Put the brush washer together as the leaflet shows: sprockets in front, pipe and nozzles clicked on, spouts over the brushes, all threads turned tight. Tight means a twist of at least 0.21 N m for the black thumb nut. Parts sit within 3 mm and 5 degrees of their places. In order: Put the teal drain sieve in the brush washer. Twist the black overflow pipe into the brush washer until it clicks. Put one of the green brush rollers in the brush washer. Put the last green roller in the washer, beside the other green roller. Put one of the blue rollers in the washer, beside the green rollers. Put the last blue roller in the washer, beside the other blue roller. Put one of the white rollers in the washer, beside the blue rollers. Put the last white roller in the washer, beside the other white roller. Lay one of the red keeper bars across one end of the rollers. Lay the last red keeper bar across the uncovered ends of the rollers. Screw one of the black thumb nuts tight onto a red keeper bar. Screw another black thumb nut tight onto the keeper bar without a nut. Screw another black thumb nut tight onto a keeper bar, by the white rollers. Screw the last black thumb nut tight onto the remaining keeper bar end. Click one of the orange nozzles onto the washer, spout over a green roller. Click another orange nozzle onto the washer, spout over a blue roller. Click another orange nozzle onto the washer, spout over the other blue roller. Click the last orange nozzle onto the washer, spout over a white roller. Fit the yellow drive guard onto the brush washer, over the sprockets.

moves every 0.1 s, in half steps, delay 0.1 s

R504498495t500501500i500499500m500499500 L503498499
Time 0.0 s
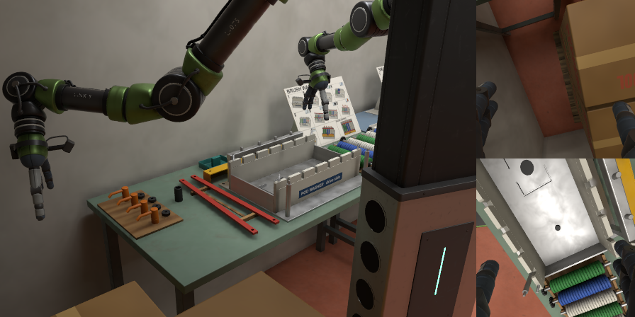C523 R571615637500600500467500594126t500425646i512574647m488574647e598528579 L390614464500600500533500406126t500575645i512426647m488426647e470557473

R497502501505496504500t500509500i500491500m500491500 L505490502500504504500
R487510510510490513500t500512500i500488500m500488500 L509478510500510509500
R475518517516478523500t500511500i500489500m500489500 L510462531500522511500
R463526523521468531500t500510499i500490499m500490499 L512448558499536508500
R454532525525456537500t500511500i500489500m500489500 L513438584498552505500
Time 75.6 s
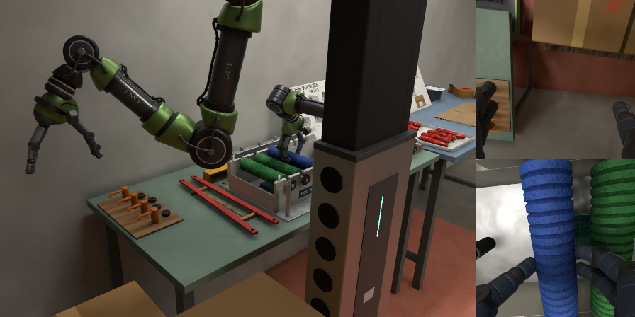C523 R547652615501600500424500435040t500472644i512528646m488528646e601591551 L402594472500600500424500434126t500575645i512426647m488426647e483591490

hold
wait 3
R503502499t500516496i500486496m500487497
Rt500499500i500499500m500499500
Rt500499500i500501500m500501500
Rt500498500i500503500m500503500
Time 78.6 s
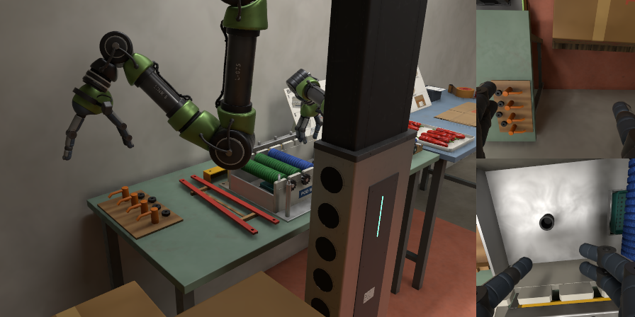C523 R570643649500600499424499435053t500465646i512535646m488534646e587593559 L416594491500600499419499441126t500575645i512426647m488426647e497593492

R601520639
R601524639
R598526635
R594528629
R585528619
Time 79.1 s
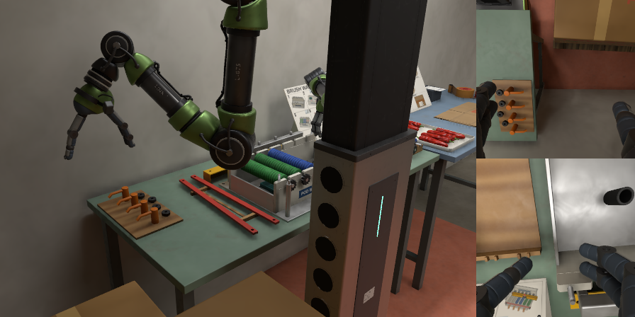C523 R590648677500600499424499435053t500465646i512535646m488534646e584591582 L416594491500600500419500441126t500575645i512426647m488426647e497593492

R576528606
R566528593
R556528577
R544526563502500501500
R535524548
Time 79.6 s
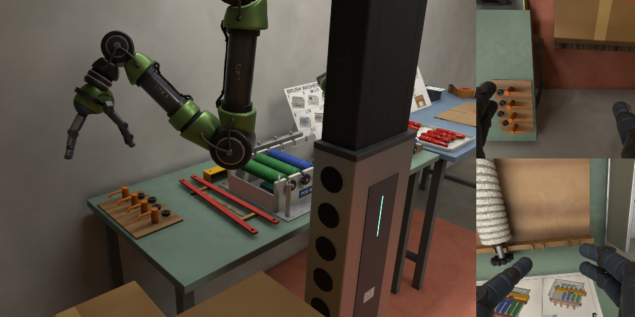C523 R604654697500600499424499435053t500465646i512535646m488534646e587585602 L416594491500600500419499441126t500575645i512426647m488426647e497593492

R523518532
R514512517
hold
hold
hold
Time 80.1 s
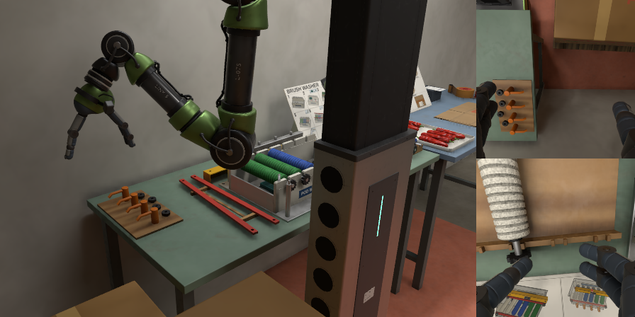C523 R607657703499600500424499435053t500465646i512535646m488534646e588582607 L416594492500600500419499441126t500575645i512426647m488426647e497593492

hold
hold
R499498497
L497502497
R497496497
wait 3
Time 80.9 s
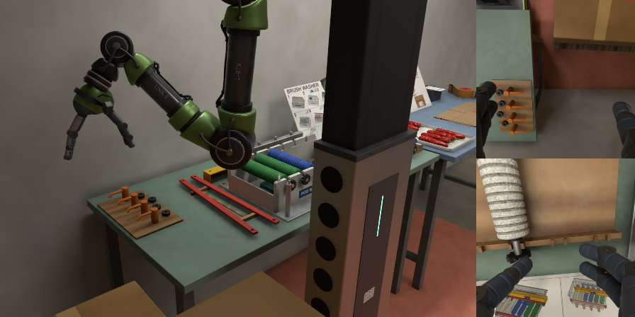C523 R607657702499600500424500435053t500465646i512535646m488534646e588582607 L416594491500600500419499441126t500575645i512426647m488426647e497593492

hold
B499497500
B496490500
R503500499 B491479500
B485468500
B481458500
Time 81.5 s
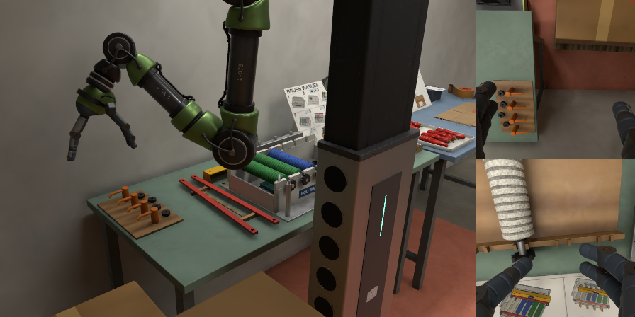C523 R612656704500600500424500435053t500465646i512535646m488534646e596582609 L420595493500600500419500441126t500575645i512426647m488426647e505593495

B478450501
B475444501
B473441500
B473439500
B473439501
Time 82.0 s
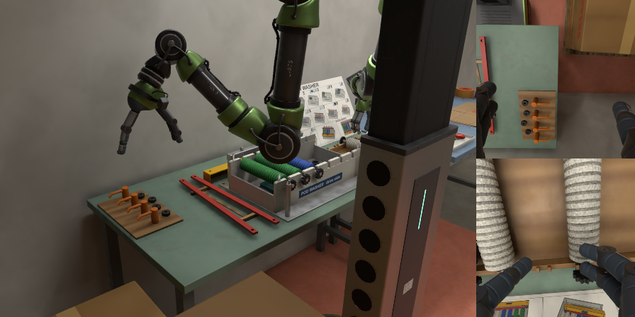C523 R642657713499600500424500435053t500465646i512535646m488534646e627582618 L452594502500600500420499441126t500575645i512426647m488426647e536593504

L499500497 B474441501
B476447500
B479453500
B483461500
B487471500
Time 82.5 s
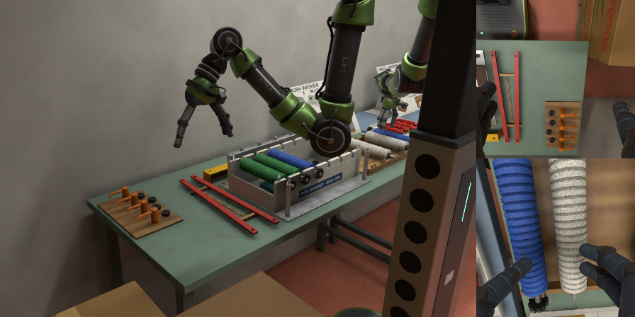C523 R672658723499600500425499434053t500465646i512535646m488534646e655582627 L482594511499600499420499440126t500575645i512426647m488426647e564593512

B492483500
hold
hold
hold
hold
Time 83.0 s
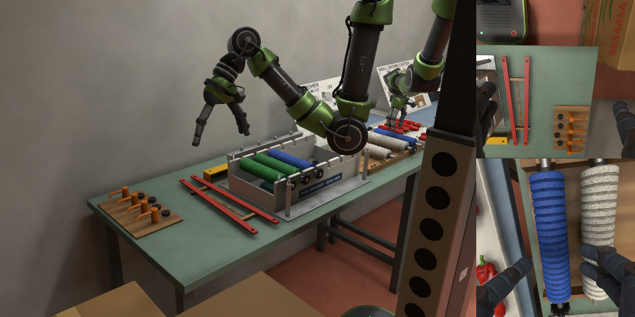C523 R678657724500600500425500434053t500465646i512535646m488534646e659582628 L487594512500600500420500440126t500575645i512426647m488426647e568593514

hold
hold
hold
hold
hold
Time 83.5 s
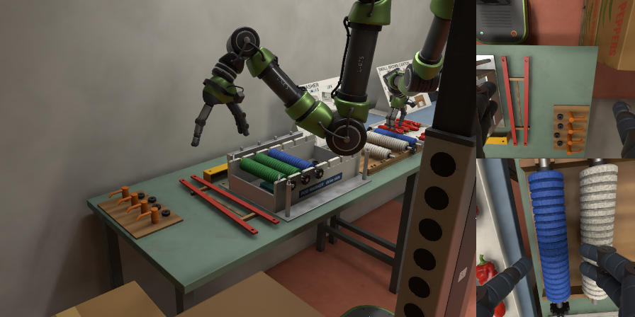C523 R678657724499600500425499434053t500465646i512535646m488534646e659582628 L488594512499600499420499440126t500575645i512426647m488426647e568593514

R499500497
R500512500
R500526504
R502540505
R500548504501500498500
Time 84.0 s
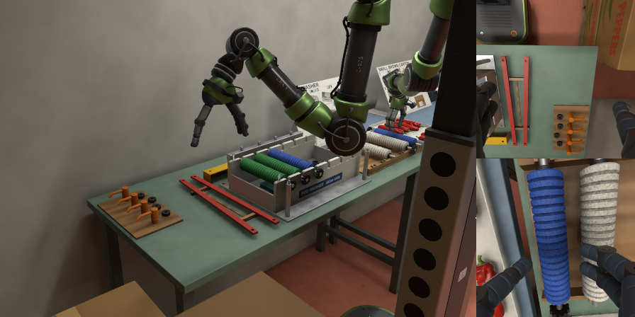C523 R678660725499600500425499434053t500465646i512535646m488534646e659581630 L488594512500600500420499440126t500575645i512426647m488426647e568593514

R501546503
R498542499
R501532498
R499524497
hold
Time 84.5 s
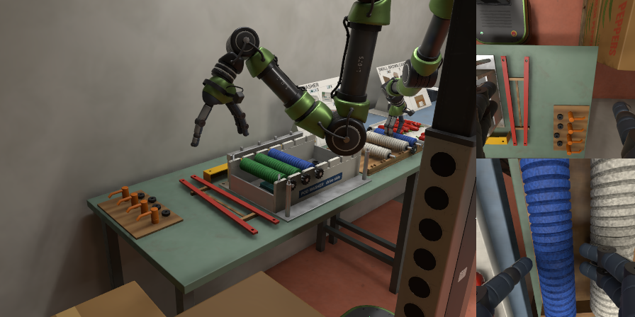C523 R678669725500600500425500434053t500465646i512535646m488534646e660579634 L488594512500600500420499440126t500575645i512426647m488426647e568593514

hold
hold
R500502496t500505499i500496500m500496500
Rt500505500i500495500
Rt500505500m500496500
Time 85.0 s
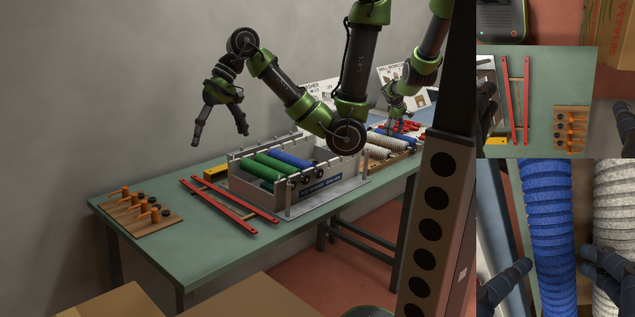C523 R678670725500600500425500434048t500467645i512532646m488532646e660579635 L488594512500600500420499440126t500575645i512426647m488426647e568593514

Rt500499500i500495500m500496500
Rt500499500i500499500m500496500
Rt500501500m500501500
Rt500515497i500492499m500493499
Rt500526491i500483495m500484495
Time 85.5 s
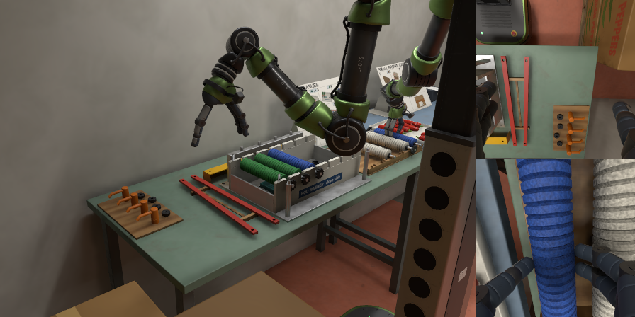C523 R678670725500600500425500434045t500467646i512529646m488529646e660579635 L488594512500600500420499440126t500575645i512426647m488426647e568593514

Rt500533486i500476492m500476492
Rt500530488i500475492m500475492
Ri500473491m500474491
hold
hold
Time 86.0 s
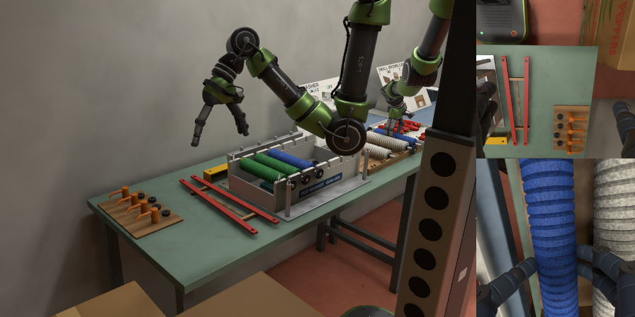C523 R678670725500600500425500434040t500472644i512529646m488529646e660579635 L488594512500600500420499440126t500575645i512426647m488426647e568593514

R501474498
R498448495502502501500
R479418482509518500500
R456398461520534500500
R428390435530554502500
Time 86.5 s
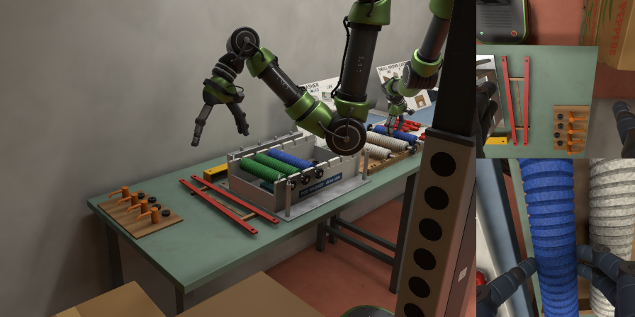C523 R677663724500600502422502438040t500472644i512529647m488529646e658583627 L488594513500600499420499440126t500575645i512426647m488426647e568593514

R410390416534566506500
R401400408538572513500
R399412407539574520500
R402424411539574526500
R404432411537572534500
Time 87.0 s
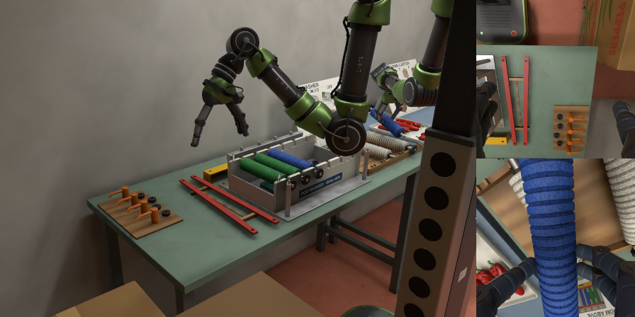C523 R659643709500596527402505479040t500472644i512529647m488529646e654591603 L487594512500600499420499440126t500575645i512426647m488426647e568593514

R405440414535570540500
R406446415533568545500
R410452416529564552500
R412456417527560558500
R413460420523556563500
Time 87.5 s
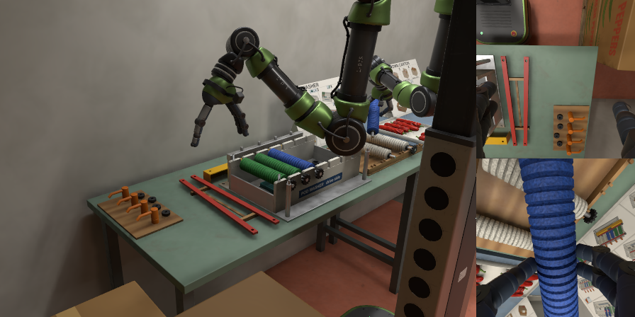C523 R639632692491586551406476524040t500472644i512529647m488529646e656593586 L487594512500600499420499440126t500575645i512426647m488426647e568593514

R415462421518554567500
R414466423510550572500
R414468423502548575500
R414470423493544576500
R414472423484542576500
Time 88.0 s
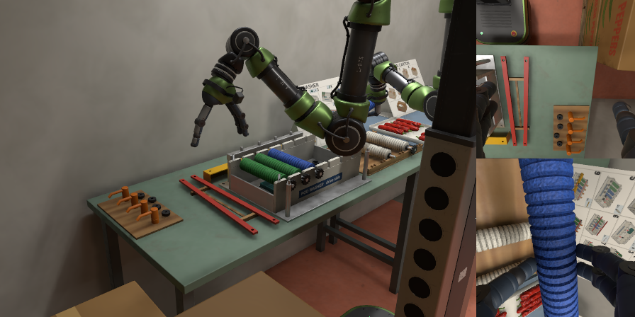C523 R622625677475572564441436549040t500472644i512529647m488529646e662592573 L487594512500600500420499440126t500575645i512426647m488426647e568593514

R411474424474540574500
R411476424465540570500
R410478423455540563500
R410482423446540557500
R409486425438540547500
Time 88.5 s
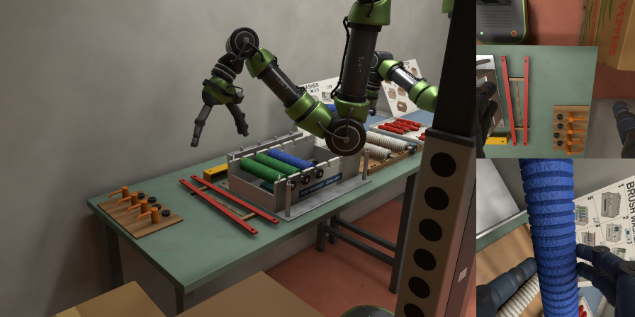C523 R604621662460570559491433574040t500472644i512529647m488529646e666591569 L487594512500600500420500440126t500575645i512426647m488426647e568593514

R408488426433542538500
R408494426430544524500
R407500424427546511500
R406506426428548501500
R404514425430550491500
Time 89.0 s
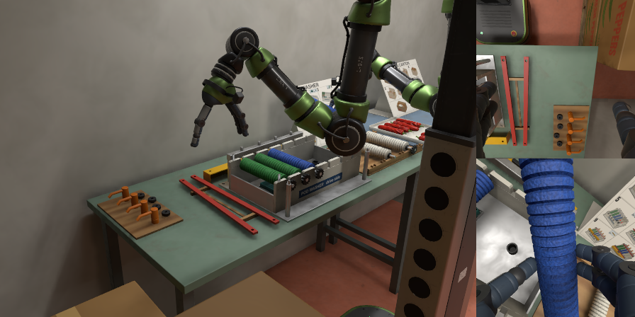C523 R585620647460584536528473592040t500472644i512529647m488529646e662592578 L487594512500600500420499440126t500575645i512426647m488426647e568593514

R406524426437554483500
R407536428443554475500
R415548434453552473500t500528490i500473490m500474491
R427558443463548470500
R443562455473542473500
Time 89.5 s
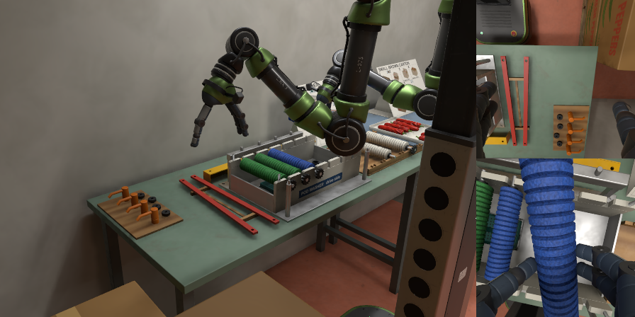C523 R568627632483598510559502581040t500472644i512529646m488529646e652593589 L487594512500600500420500440126t500575645i512426647m488426647e568593514

R456564465481536474500
R473558477487528481500
R484550486492518488500
R494532493496510494500
hold
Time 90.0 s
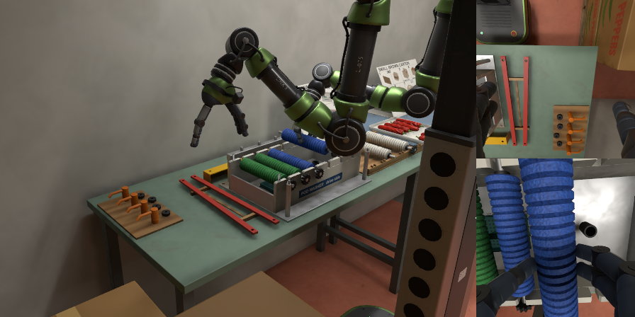C523 R561640626499600501575500567040t500472644i512529646m488529646e647592591 L487594512500600500420500440126t500575645i512426647m488426647e568593514

hold
hold
R503498499
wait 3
R504496500
hold
hold
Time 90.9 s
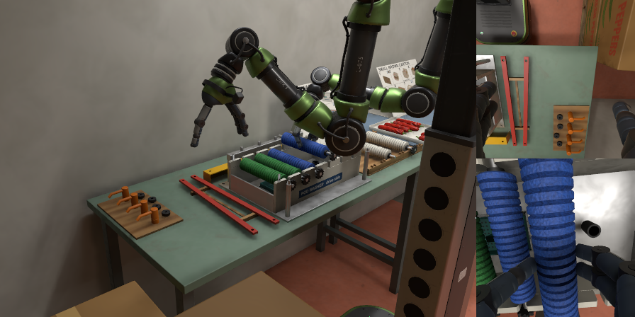C523 R560641626500600500575500566040t500472644i512529646m488529646e647592591 L487594512500600500420500440126t500575645i512426647m488426647e568593514

hold
R502510501
R499526502
R499540502
R499546502
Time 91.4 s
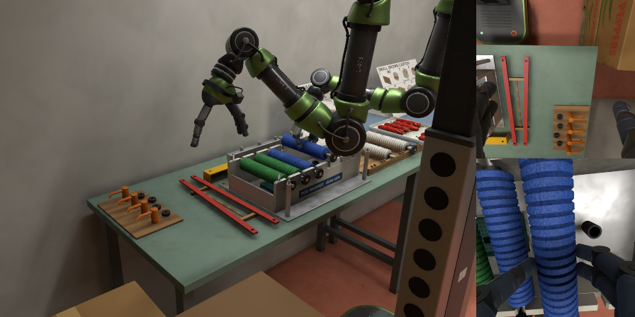C523 R560645626500600500575500566040t500472644i512529646m488529646e647592592 L487594512500600500420500440126t500575645i512426647m488426647e568593514

R502546501
R503540499
R503532499
R503522499
R503512499
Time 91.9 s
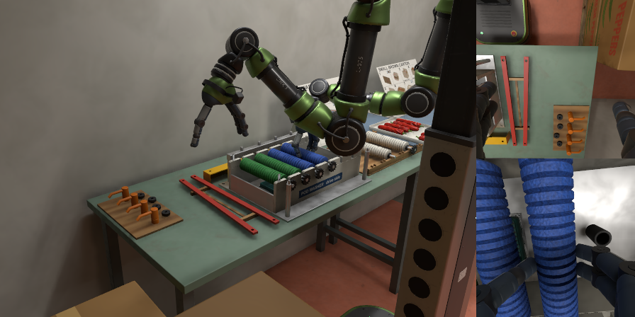C523 R560653627500600500575500566040t500472644i512529646m488529646e646592592 L487594512500600500420500440126t500575645i512426647m488426647e568593514

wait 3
R503500499t500515496i500486496m500486496
Rt500501500i500499500m500499500
Rt500499500i500501500m500501500
Rt500498500i500503500m500503500
Rt500497500i500503500m500503500
Rt500497500i500503500m500503500
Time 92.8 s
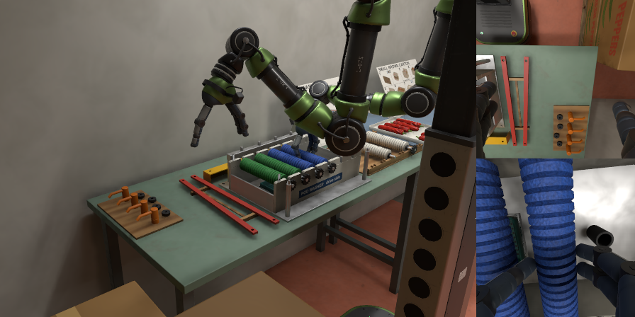C523 R560654627500600500575500566045t500469645i512531647m488531646e646592592 L487594512500600500420500440126t500575645i512426647m488426647e568593514

hold
Ri500502500
Rt500498500m500501500
Rt500498501m500501500
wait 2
R503486499
R502464501
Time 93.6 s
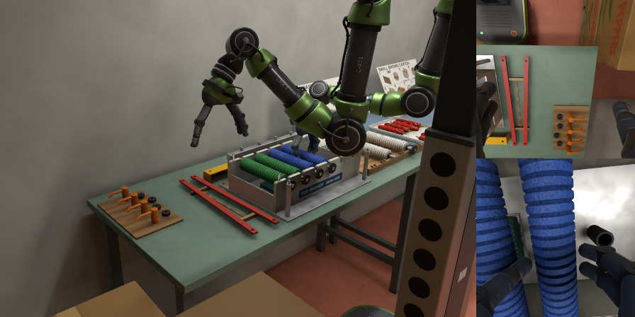C523 R560654627500600500575500566053t500465646i512534646m488534646e646592592 L487594512500600500420500440126t500575645i512426647m488426647e568593514

R520446513
R547436536
R583444565501500498500
R610458588502500496500
R629478603503500493500
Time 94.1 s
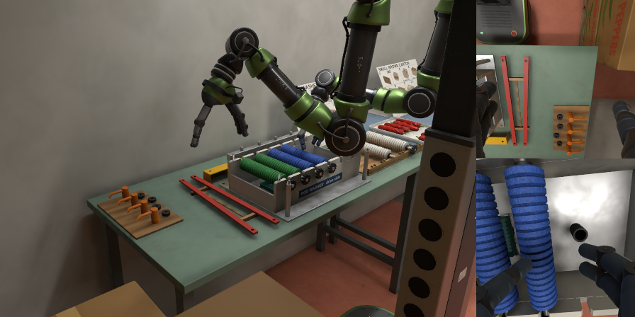C523 R570643635500600501575500566053t500465646i512534646m488534646e650592591 L487594512500600500420500440126t500575645i512426647m488426647e568593514

R638492609503500493500
R641504611506500492500
R641512611506500492500
R641520611506500492500
R641524611506500492500
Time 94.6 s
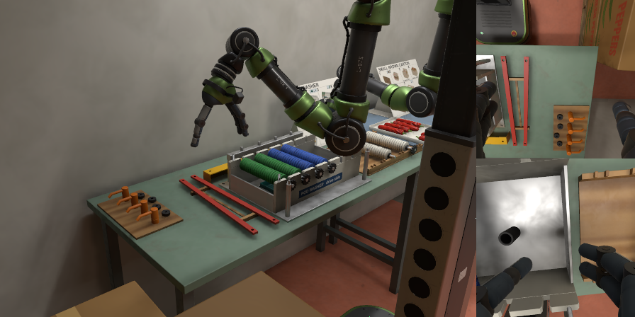C523 R597644657504600504575495566053t500465646i512534646m488534646e652592593 L487594512500600500420500440126t500575645i512426647m488426647e568593514

R638528609506500492500
R635532606506500492500
R627534598506500492500
R616534589505500493500
R601532578
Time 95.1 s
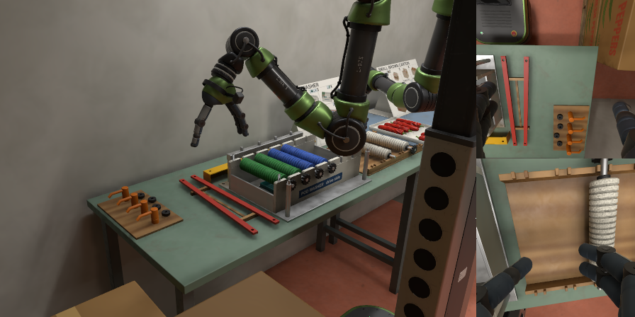C523 R623650678508599507575489565053t500465646i512534646m488534646e652591602 L487594512500600500420500440126t500575645i512426647m488426647e568593514

R585532566504500495500
R569530552
R553528539
R536522527
hold
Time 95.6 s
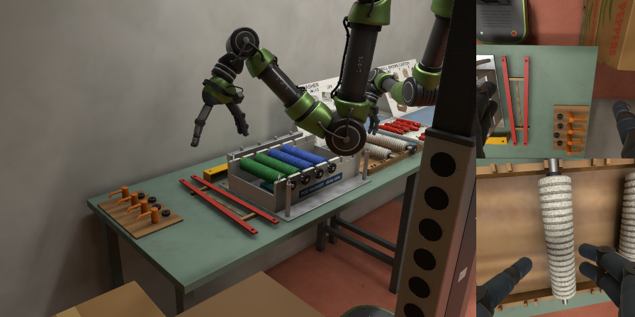C523 R637656689510599508575487565053t500465646i512534646m488534646e654589610 L488594512500600500420500440126t500575645i512426647m488426647e568593514

hold
hold
hold
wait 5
R500512500
R502528501
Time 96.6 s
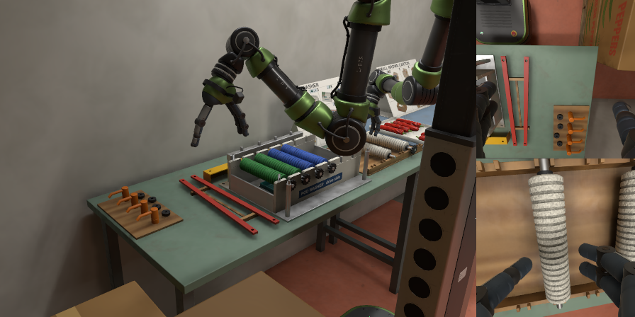C523 R638657690510599509575487565053t500465646i512534646m488534646e654589611 L488594512500600500420499440126t500575645i512426647m488426647e568593514

R501542503
R502550501502498501500
R502550501
R503544499
R501534498
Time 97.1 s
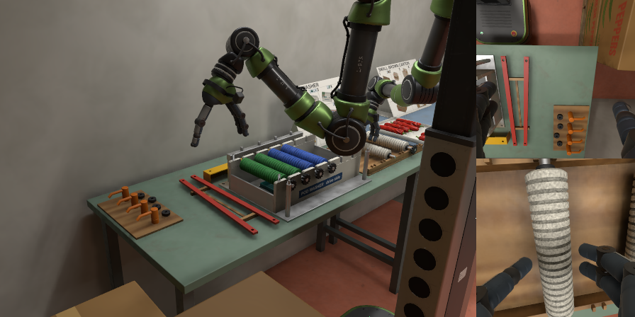C523 R638666690510599509574487565053t500465646i512534646m488534646e654588614 L488594512500600500420499440126t500575645i512426647m488426647e568593514

R501524498
hold
hold
hold
R501500498t500504500i500496500m500496500
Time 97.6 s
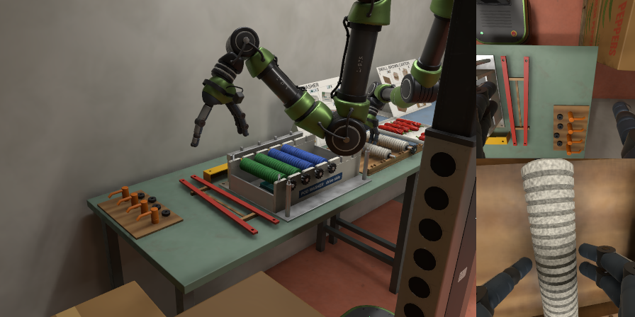C523 R638670691510599509574486566052t500465646i512534646m488534646e654588614 L488594512500600500420499440126t500575645i512426647m488426647e568593514

Rt500505500i500495500m500495500
Rt500505500
Rt500505500i500495500m500495500
Rt500505500i500501500m500501500
Rt500506498i500495499m500496499
Rt500518494i500486496m500486496
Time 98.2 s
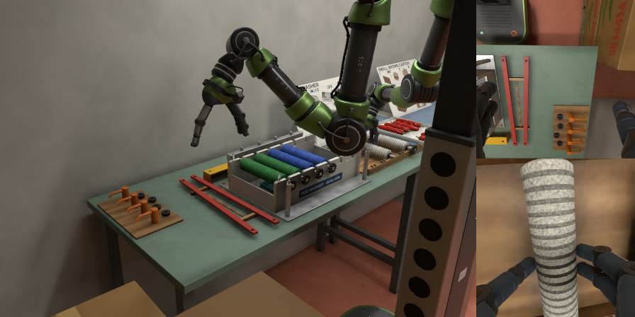C523 R638670691510599509574486565044t500470646i512531647m488531647e654588614 L488594512500600500420499440126t500575645i512426647m488426647e568593514

Rt500528488i500476493m500476493
Rt500530487i500474492m500474492
Ri500473492m500474492
hold
hold
R501474498
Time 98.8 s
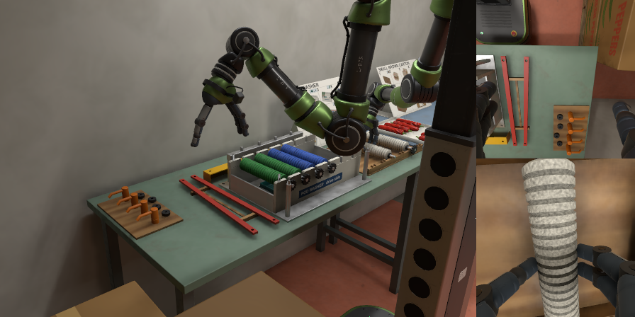C523 R638670690510599509574486565039t500473644i512530646m488530646e654588614 L488594512500600500420499440126t500575645i512426647m488426647e568593514

R498452495501498498500
R483438484509482500500
R466436468517462501500
R451440452525444502500
R443440446530432502500
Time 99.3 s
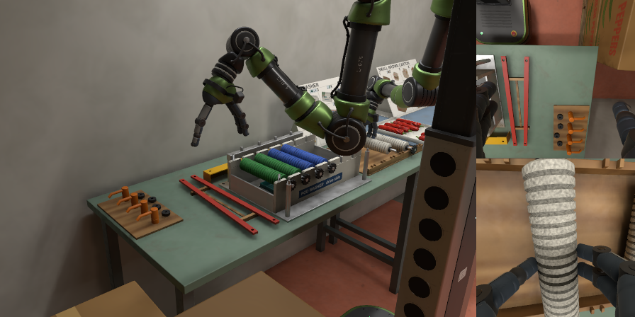C523 R634661687507598518563481575039t500473644i512530647m488529646e653591606 L488594512500600499420499440126t500575645i512426647m488426647e568593514

R443444446532426501500
R445446447534422498500
R447450448535422496500
R448450451534422493500
R448452451533422490500
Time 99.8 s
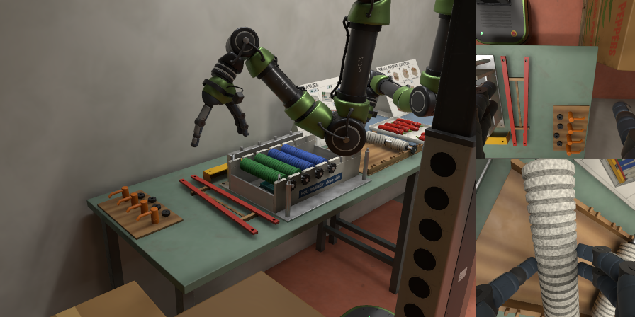C523 R622650677493591541517461590039t500473644i512529647m488529646e655593588 L487594512500600499420499440126t500575645i512426647m488426647e568593514

R449454451531420490500
R449456451530420487500
R449456453529420484500
R449456453526422481500
R449458453524422480500
